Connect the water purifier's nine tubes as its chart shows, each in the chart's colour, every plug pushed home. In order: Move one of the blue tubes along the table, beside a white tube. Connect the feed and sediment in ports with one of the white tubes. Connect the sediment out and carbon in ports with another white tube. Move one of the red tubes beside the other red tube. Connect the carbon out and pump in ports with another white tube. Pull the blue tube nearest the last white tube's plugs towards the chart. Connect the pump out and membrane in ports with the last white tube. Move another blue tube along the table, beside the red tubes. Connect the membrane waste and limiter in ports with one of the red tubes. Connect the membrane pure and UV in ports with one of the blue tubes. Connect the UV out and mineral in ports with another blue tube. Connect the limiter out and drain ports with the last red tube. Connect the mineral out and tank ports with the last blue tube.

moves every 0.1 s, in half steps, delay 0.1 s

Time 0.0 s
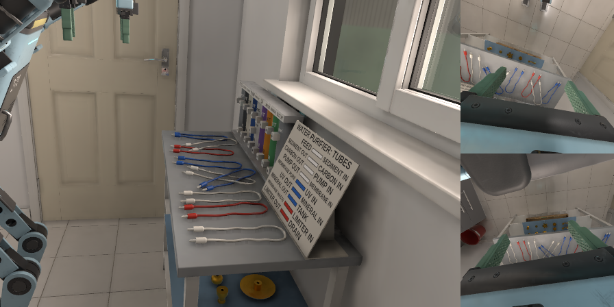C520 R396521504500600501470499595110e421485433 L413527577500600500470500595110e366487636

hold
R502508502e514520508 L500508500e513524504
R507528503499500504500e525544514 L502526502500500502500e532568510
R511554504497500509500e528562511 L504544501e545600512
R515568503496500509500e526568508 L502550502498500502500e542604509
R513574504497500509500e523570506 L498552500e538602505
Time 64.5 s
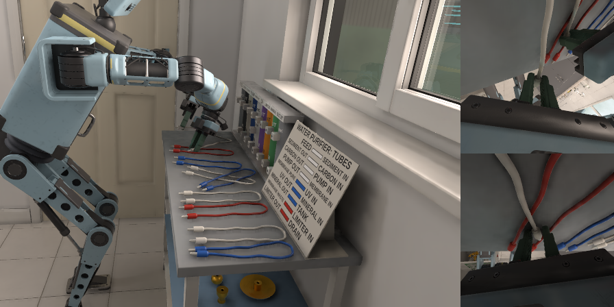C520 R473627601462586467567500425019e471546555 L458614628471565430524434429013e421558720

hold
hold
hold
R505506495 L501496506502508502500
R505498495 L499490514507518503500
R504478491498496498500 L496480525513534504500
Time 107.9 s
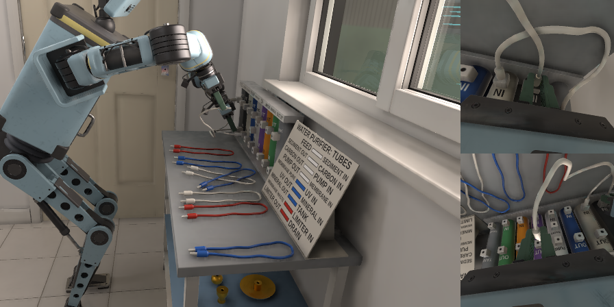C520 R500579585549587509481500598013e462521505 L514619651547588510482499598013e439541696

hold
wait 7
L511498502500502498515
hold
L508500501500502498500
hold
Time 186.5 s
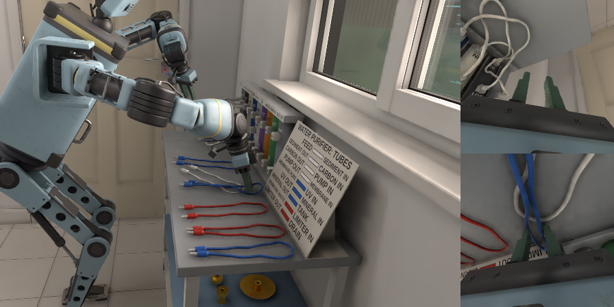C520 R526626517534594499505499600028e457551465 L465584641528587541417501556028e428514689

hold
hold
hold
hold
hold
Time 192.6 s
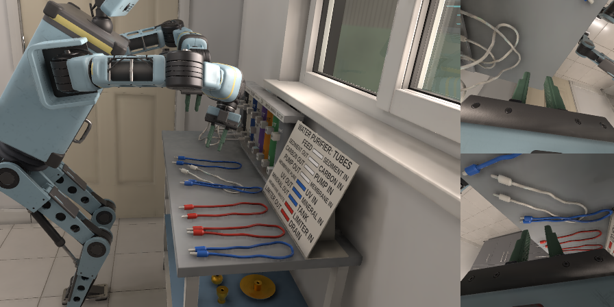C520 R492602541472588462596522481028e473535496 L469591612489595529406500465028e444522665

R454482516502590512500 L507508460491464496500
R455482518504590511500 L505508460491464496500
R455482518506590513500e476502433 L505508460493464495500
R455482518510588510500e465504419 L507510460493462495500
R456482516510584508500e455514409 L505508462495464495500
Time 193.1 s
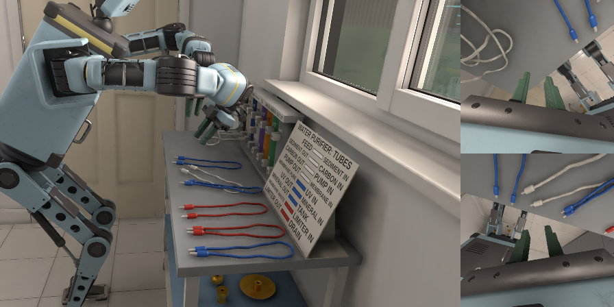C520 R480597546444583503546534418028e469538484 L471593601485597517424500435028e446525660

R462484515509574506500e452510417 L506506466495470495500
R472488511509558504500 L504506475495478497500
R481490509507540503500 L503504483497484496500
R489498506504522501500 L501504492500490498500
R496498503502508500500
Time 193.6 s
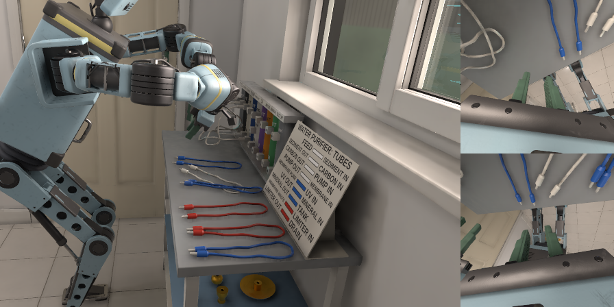C520 R472593549452579537496541409028e458540465 L472595594486598511441500419028e447525656

L502500500
R500500500
hold
B500498500
B500494500
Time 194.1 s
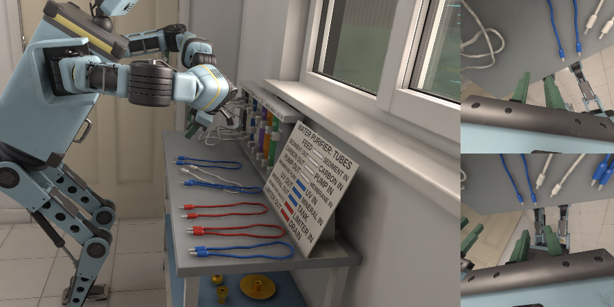C520 R472593549453579539495541409028e457540464 L472595593486598511441500419028e447525656

B500488500
B500481500
B500475500
B499471500
B499468500
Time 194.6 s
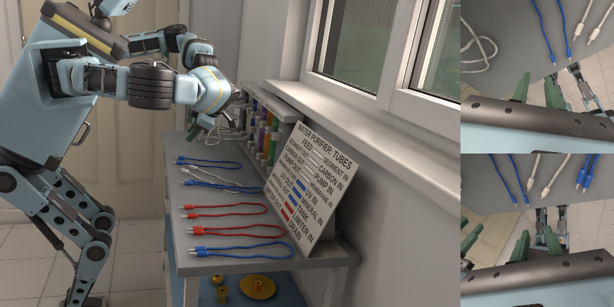C520 R474593540453579539495541409028e458540457 L474595584486598511441500419028e449525648

B499466500
B500466500
B500466500
B500468500
B499471500
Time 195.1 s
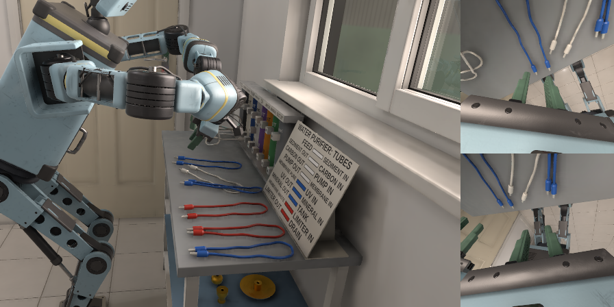C520 R477593522453579539495541409028e462540439 L477595566486598511441500419028e452525630

B499476500
L498500502 B500481500
B500486500
B500492500
hold
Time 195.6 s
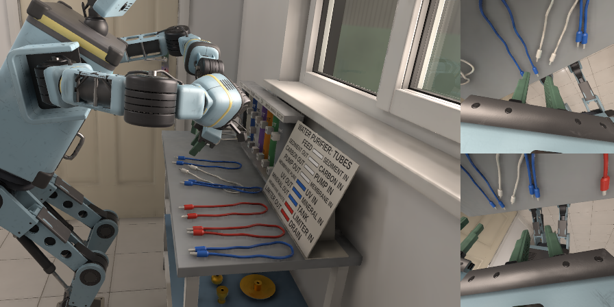C520 R479593511453579539495541409028e464540426 L479595555486598511441500419028e454525618

hold
hold
hold
hold
hold
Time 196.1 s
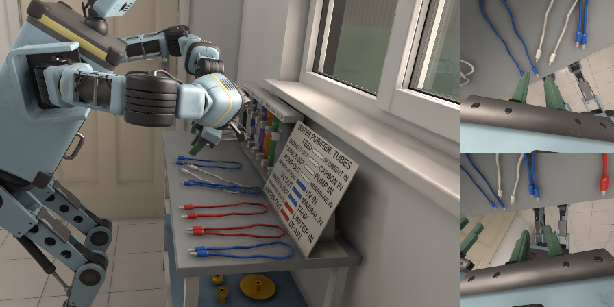C520 R479593511453579539495541409028e464540426 L479595555486598511441500419028e454525618

hold
L500512500503500504500
L498526500506500509500
L496548501511500514500
L496568503514500520500
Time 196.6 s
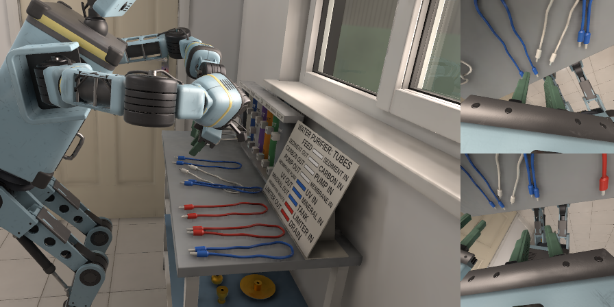C520 R479593511453579539495541409028e464540426 L479599555481597514441500419028e455527616

L496582503517500525500
L496584503519500527500
L496578501516500521500
L498570500511500514500
L498560502505500507500
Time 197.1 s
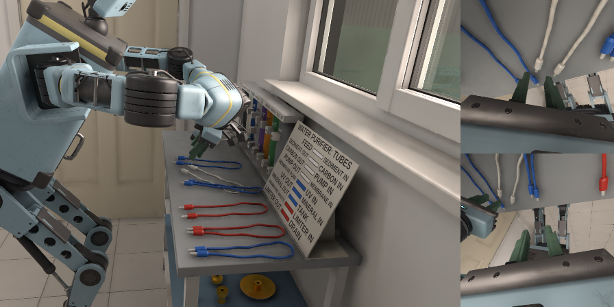C520 R479593511453579539495541409028e464540426 L478620556461588528442500419028e458544602

L500548502503500504500
L500532500
L500518500
L500510500
hold
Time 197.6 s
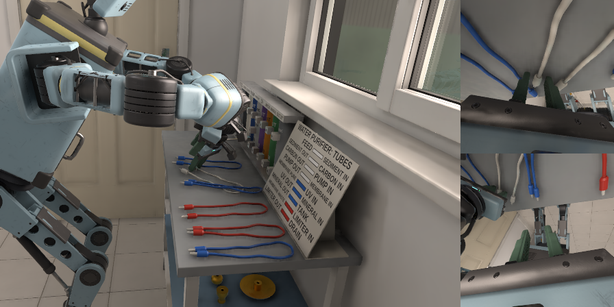C520 R479593511453579539495541409028e464540426 L478628556459586530442500419028e458552597

hold
L500510500500500498472
hold
L500510500498500500500
hold
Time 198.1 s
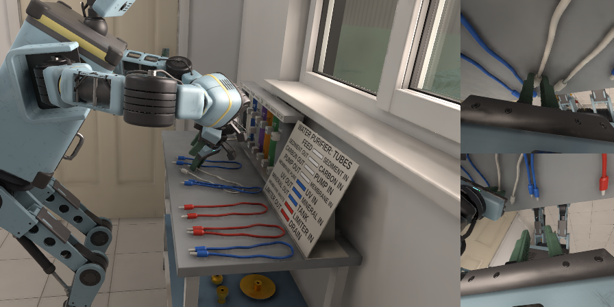C520 R479593511453579539495541409028e464540426 L478628556459586530442501419013e458552597

R500502502 L500508502
R499508508496504501500 L500500502
R496518521490510502500 L499488504
R491532540482518501500 L497462515496500501500
R486546555476526502500 L493438528493500505500
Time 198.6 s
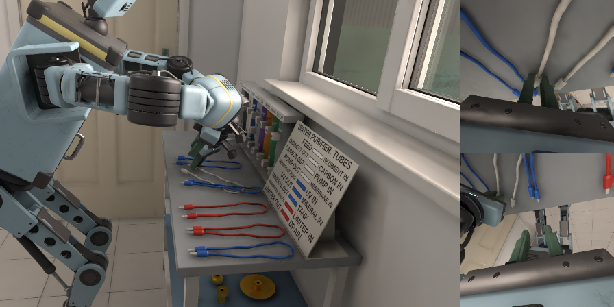C520 R479596514454581537489536407028e465540427 L478626556459586529441500419013e458552598

R480558579470532505500 L489420551487500508500
R477564598467534508500e555498604 L486414568484500511500e491446595
R475562610469532510500e553500623 L488420567482500513500e486452588
R473552609475530509500 L492434554482500515500
R478538579483522507500 L495454538486500511500
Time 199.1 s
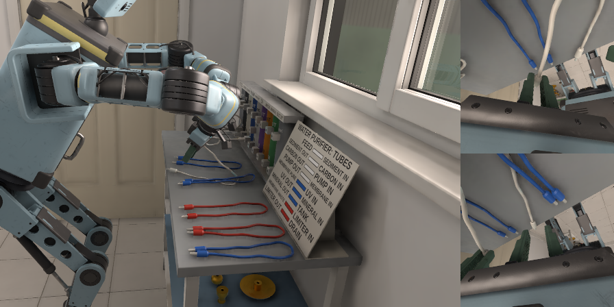C520 R473611539456586526461508408028e478540450 L475606571451586518442484420013e456539618

R487524543489514504500 L494470525491500506500
R497510517 L496484511496500503500
L498494502498500502500
hold
hold
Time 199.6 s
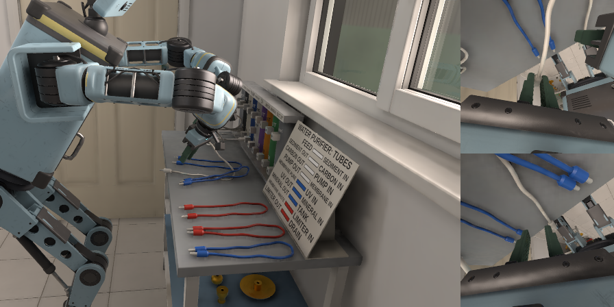C520 R470616547456586524453500412028e482542464 L474600576447584512443476421013e454537626

hold
hold
hold
R500498502 L498500502
hold
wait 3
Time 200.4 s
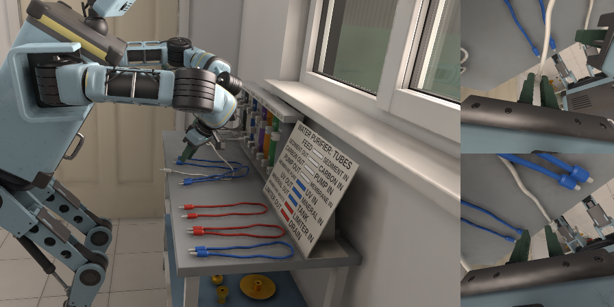C520 R470616548456586524453501412028e482541464 L474600576447584512443476421013e454537626

hold
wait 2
R486500499500492500500 L499502504494500503500
R469502496500482502500 L498502511487500508500
R450502495498472502500 L497500517480500514500
R440502493498464500500 L496500521475500517500
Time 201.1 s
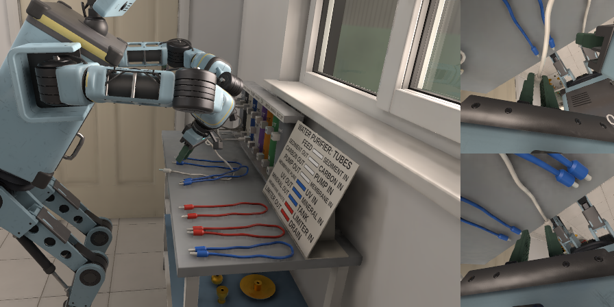C520 R466616547453586520461500408028e482542465 L473600577444582507444469423013e454538628

R446500494500468500500 L497500519477500516500
R460500495500476500500 L498502513484500511500
R479500496 L499500504493500505500
R493500497500496500500
R500500500
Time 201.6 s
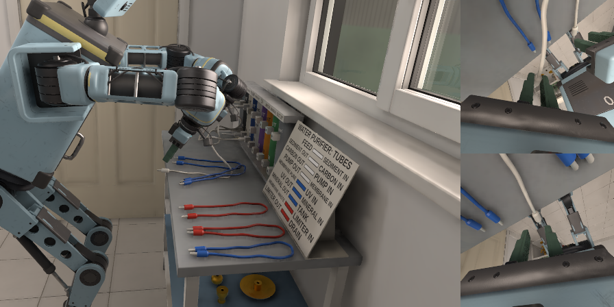C520 R455616546451586509482500402028e482542469 L473600581435576496449452429013e452543633

hold
hold
hold
hold
hold
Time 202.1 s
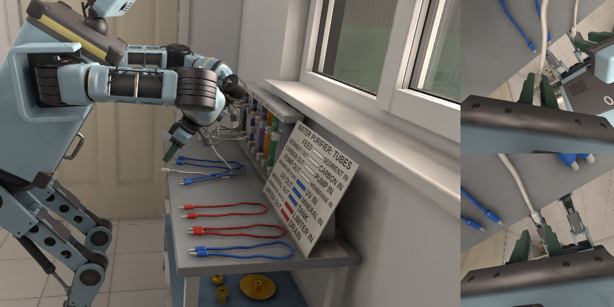C520 R455616546450586509482500402028e482542469 L473600581435576496449452429013e452543633

hold
hold
hold
hold
hold
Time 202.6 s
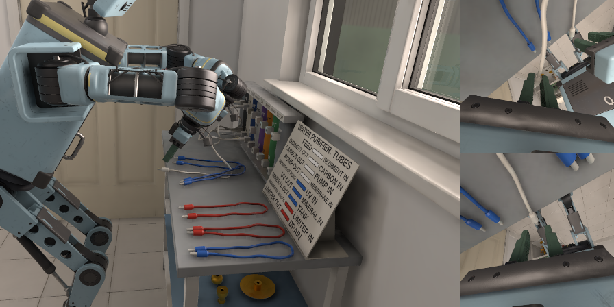C520 R455616546450586509482500402028e482542469 L473600581435576496449452429013e452543633

hold
hold
hold
hold
hold
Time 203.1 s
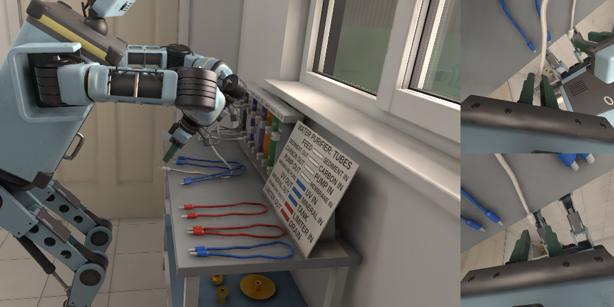C520 R455616546450586509482500402028e482542469 L473600581435576496449452429013e452543633

hold
R496514503500494500500
R493528507500490500500
R494544509500488500500
R495550507500490500500
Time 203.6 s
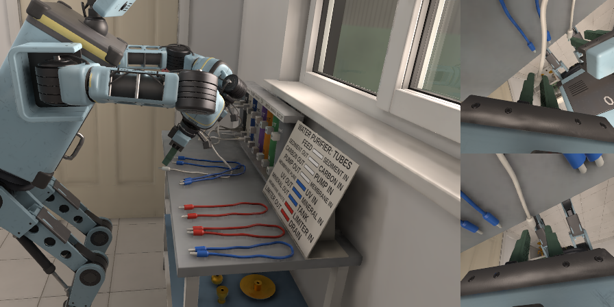C520 R455620547450586507487500401028e483544471 L473600581435576496449452429013e452543633

R496542503
R498528500e500510512
R500514500
hold
R500510500
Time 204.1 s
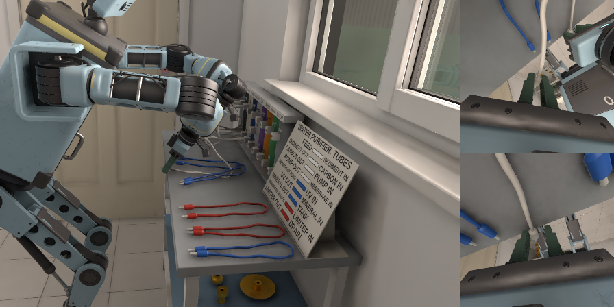C520 R454627548450586505490500400028e483548475 L473600581435576496449452429013e452543633

hold
hold
hold
hold
hold
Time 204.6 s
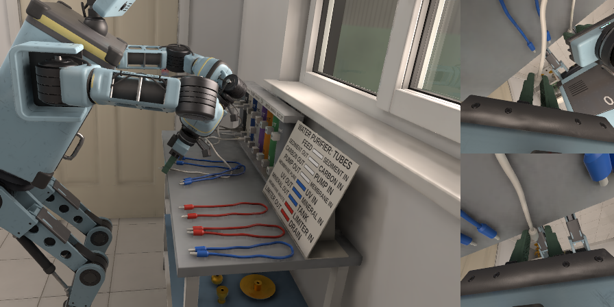C520 R454627548449586505490500400028e483548475 L473600581435576496449452429013e452543633

hold
hold
hold
hold
hold
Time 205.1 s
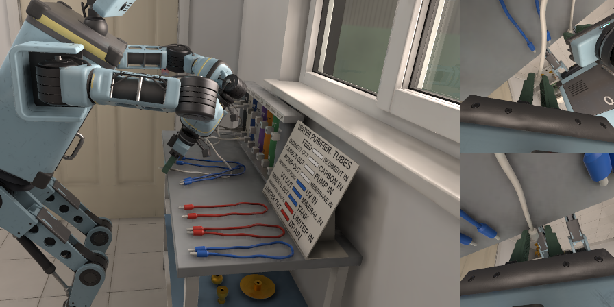C520 R454627548449586505490500400028e483548475 L473600581435576496449452429013e452543633

hold
hold
hold
hold
hold
hold
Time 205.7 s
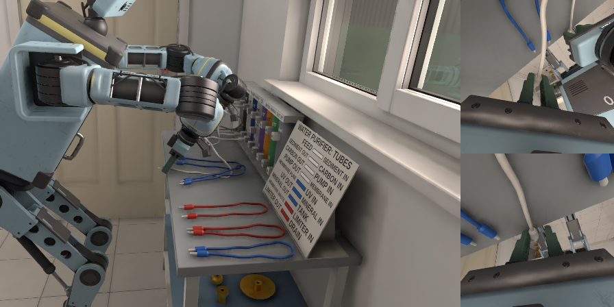C520 R454627548449586505490500400028e483548475 L473600581435576496449452429013e452543633

hold
hold
hold
hold
hold
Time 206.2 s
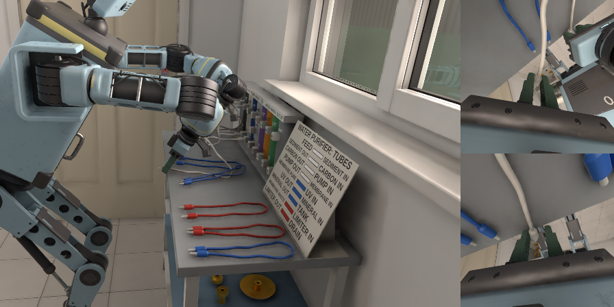C520 R454627548450586505490500400028e483548475 L473600581435576496449452429013e452543633

hold
hold
hold
hold
hold
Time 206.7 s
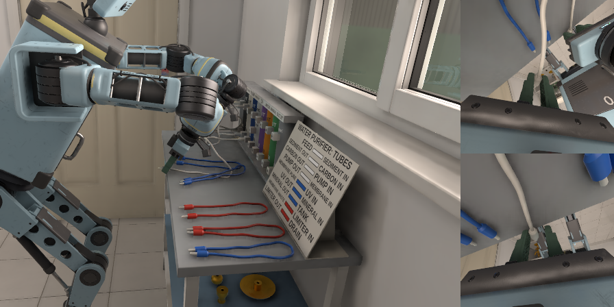C520 R454627548449586505490500400028e483548475 L473600581435576496449452429013e452543633

hold
hold
hold
hold
hold
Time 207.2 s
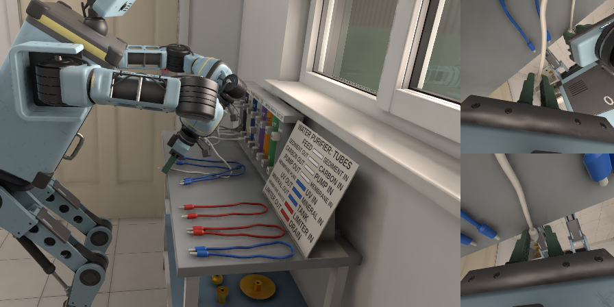C520 R454627548449586505490500400028e483548475 L473600581435576496449452429013e452543633

hold
hold
hold
hold
R500510500500500500472
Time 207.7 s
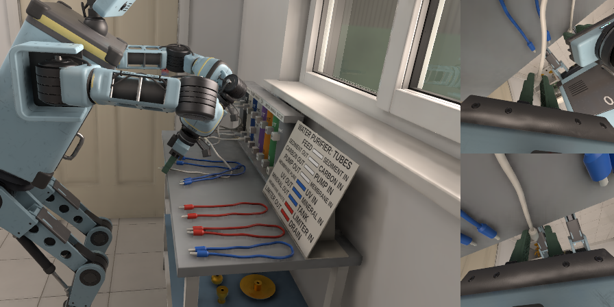C520 R454627548450586505490500400028e483548475 L473600581435576496449452429013e452543633

hold
hold
hold
hold
R498504500 L499498506500502500500
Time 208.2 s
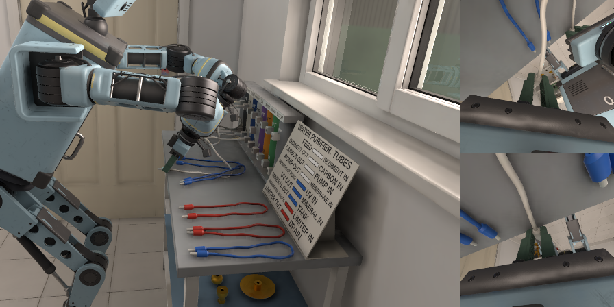C520 R454627548449586505490500400013e483548475 L473600581435576496449452429013e452543633

R498496500 L496496513502506498500
R502478498500494500500 L494492523507512495500
R507456493500484500500 L490486534511520492500
R517444481498466500500 L486480545512526490500e488450514
R526440467498448500500 L483480552514528487500e485438517
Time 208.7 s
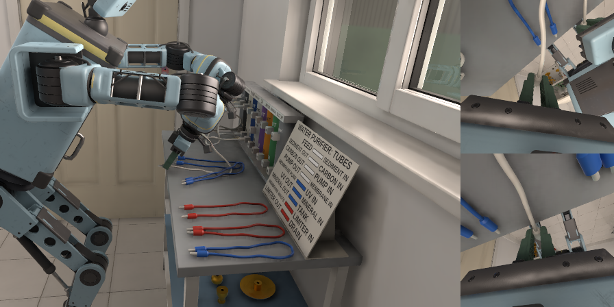C520 R455622547449586503496501400013e483546475 L472598586438578505441457432013e451540635

R533438459498430500500 L483478554514530485500e481444520
R538440454498416500500 L483480554514532485500e481442516
R543440456498410500500 L485478553513532483500e475440519
R545442455498408500500 L483478552511530482500e472454525
R545442457498408500500 L483480552511530482500e468466534
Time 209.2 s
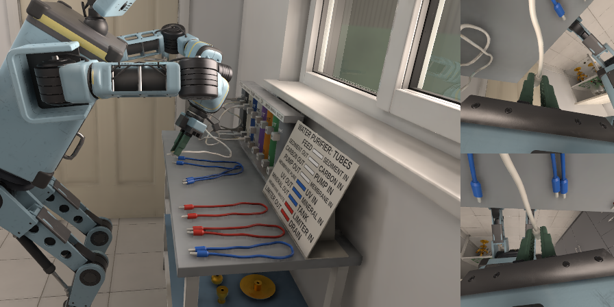C520 R464606536459586471559500419013e483536479 L467593600454584530419475448013e446524640

R545440457498408500500e491450504 L485478552509530482500e466468535
R545442459498408500500e484426499 L487478549509532482500
R546444461498408500500e477414494 L488480547507536482500
R546450473498408500500e477428486 L499480537505544485500
R547458489498408500500 L515480526502556487500
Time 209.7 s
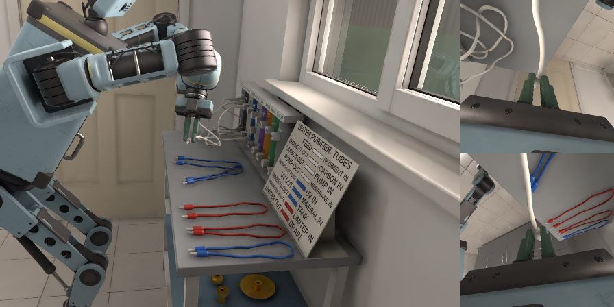C520 R476591525496586450600500492013e479520479 L463587614481586547404493474013e436516651

R548470509498408500500 L533482512501570492500
R551476525500410502500 L549482503501580496500
R553480535500410502500e494488479 L558482496502586498500
R552482537498408500500 L560482493500590498500
R550482542498408500500e501508459 L560482493500592500500
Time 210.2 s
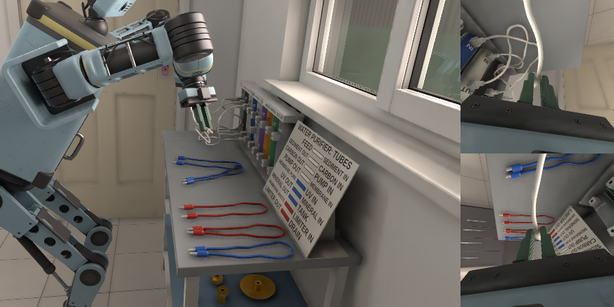C520 R489583527535587465571500570013e476513474 L473582617520586546408499540013e429514657

R551484544500408502500 L560482493500590500500
R548486538500416502500 L557484492500584498500
R540488531500426500500 L550486493500574498500
R531492525500444500500 L538490495500556498500
R521494514500464500500 L524494496500536500500
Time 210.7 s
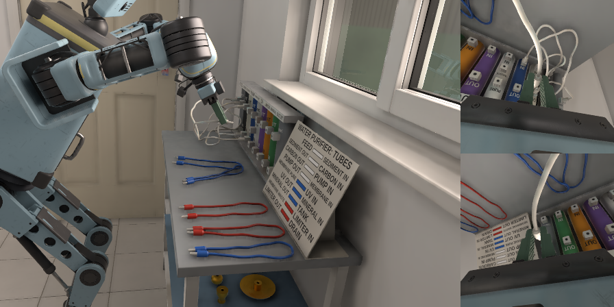C520 R502578538550586501499500600013e476516462 L488578614547587518464500593013e420518667

R511496506500480500500 L512496498500520500500
L504498499
hold
hold
hold
hold
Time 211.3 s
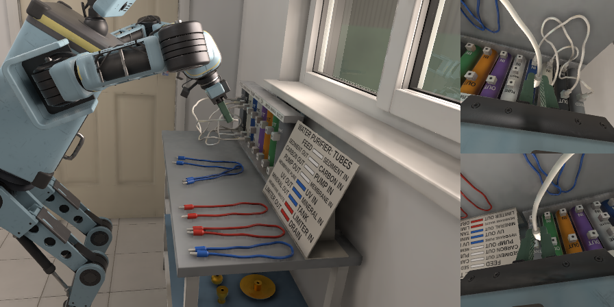C520 R505577540550586510481500598013e476517459 L492577614549587509481500598013e418520669

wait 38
B500501500
B500506500
R500500502 B500513500
B500521500
B500527500
B500530500
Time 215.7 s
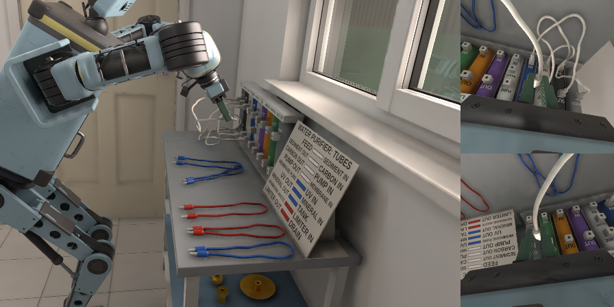C520 R504577544550586510481500598013e475517464 L491577618549587510481500598013e417520674

B500531500
B500530500
B500526500
B500520500
B500512500
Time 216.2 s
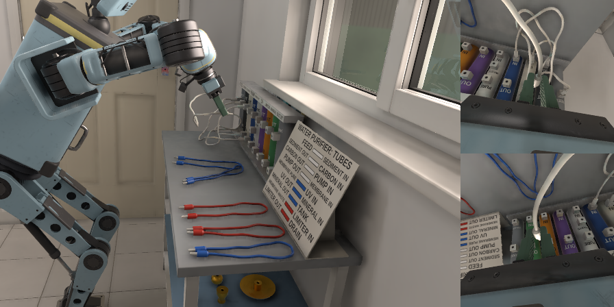C520 R501577561550586509481500598013e471517480 L487577635549587509481500598013e414520690

B500505500
hold
hold
hold
hold
